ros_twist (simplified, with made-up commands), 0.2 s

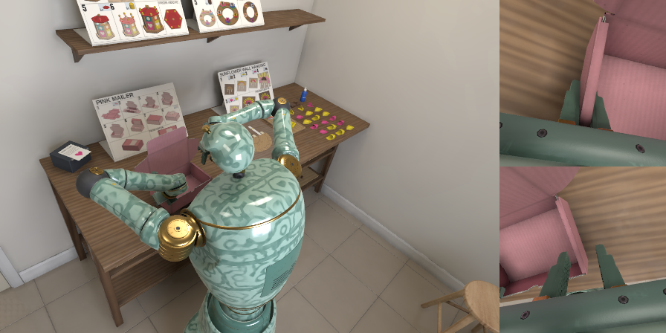R 452 -163 954, 22 1 -98, -5 -100 -3, 35. L 466 76 840, 54 3 -84, 6 -100 0, 9. Base. Camera -344 540 1819, 48 -61 -64, -70 -70 13

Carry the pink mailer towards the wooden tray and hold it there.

right_twist: {linear: {x: -0.115, y: -0.066, z: 0.175}, angular: {x: 0.05, y: 0.12, z: -0.45}}
right_gripper: {position: 0.035}
left_twist: {linear: {x: -0.023, y: 0.000, z: 0.120}, angular: {x: 0.00, y: 0.00, z: -0.06}}
left_gripper: {position: 0.000}
cmd_vel: {linear: {x: 0.000, y: 0.000}, angular: {z: 0.00}}
